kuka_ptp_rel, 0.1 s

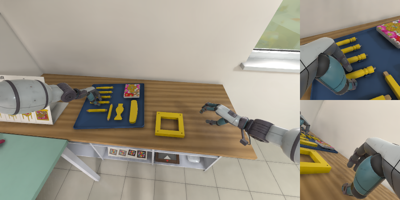R joints 72 72 -86 102 29 18 42, 663 -276 85, 37 50 -78, 59 52 62, 46, tips 22 25 153, 30 91 154, 5 91 154. L joints 100 65 -113 86 71 -16 52, 765 443 26, 6 -34 -94, -99 -14 -1, 12, tips 22 -36 153, 23 -81 155, 8 -54 93. Torso joints 496. Base. Head 6 46. Camera 184 8 684, 69 7 -72, 10 -99 0

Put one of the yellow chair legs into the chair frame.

L: PTP_REL {A1 0.01, A2 0.03, A3 0.02, A4 0.06, A5 -0.08, A6 -0.03, A7 0.06}
L: GRIP(10.8)
L: SET_thumb({thumb_x 0.1, thumb_y -2.1, thumb_z -0.1})
L: SET_index({index_x 0.0, index_y 1.6, index_z 0.0})
